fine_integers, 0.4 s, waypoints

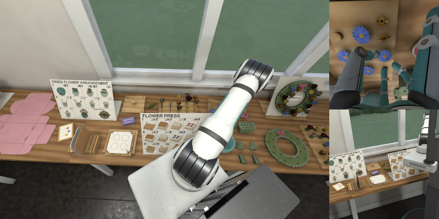R 272 -588 61, 0 0 -100, -99 15 0, 42, tips 0 -29 147, 113 -37 129, 17 23 146, -17 23 147, -109 -35 133. Base. Camera 3 145 943, 49 -30 -82, -52 -86 0
27192,-58791,6088,20442,-23827,-14,4203,0,-2912,14663,11262,-3667,12938,1694,2342,14645,-1705,2348,14673,-10851,-3503,13318,0,0,0

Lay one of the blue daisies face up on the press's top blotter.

26839,-58582,3861,20356,-23937,98,4192,0,-2851,14663,11207,-3645,13016,1667,2282,14644,-1674,2287,14672,-11238,-3625,12927,9,7,3
